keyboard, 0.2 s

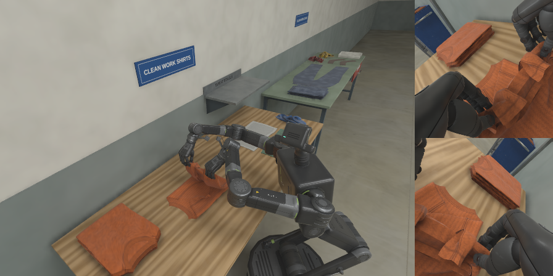R -159 878 1119, 0 100 0, -60 0 -80, 4, tips 14 32 125, 21 51 126, 4 51 125, -13 48 122, -27 49 110. L -27 877 1021, -10 98 18, 88 0 47, 4, tips 16 -32 125, 22 -51 126, 4 -51 126, -12 -48 122, -28 -48 109. Base. Camera 1045, -3 53 85, 100 5 0

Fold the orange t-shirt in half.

R> w1 x4 L> d1 w1 x4 B 1 1 0.0
